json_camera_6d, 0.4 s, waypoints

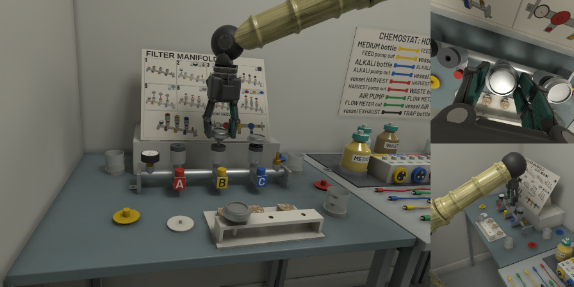R 13 -37 769, -8 95 30, 97 1 23, 56. Camera 362, 8 -95 -29
{"arm": {"position": [0.013, -0.037, 0.769], "rotation": [-0.212, -0.310, 0.927, 0.974, 0.012, 0.227], "gripper": 0.056}}

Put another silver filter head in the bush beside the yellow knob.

{"arm": {"position": [0.013, -0.027, 0.772], "rotation": [-0.212, -0.310, 0.927, 0.974, 0.012, 0.227], "gripper": 0.051}}
